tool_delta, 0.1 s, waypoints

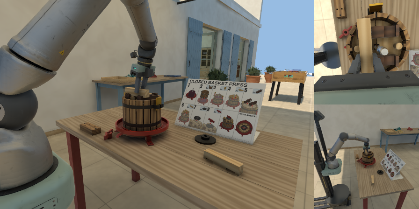R -80 126 828, -20 97 16, 65 0 76, 29. Base. Camera 361, 0 23 97, 100 -1 0

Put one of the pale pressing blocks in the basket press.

R499500504500500502471 B500500500
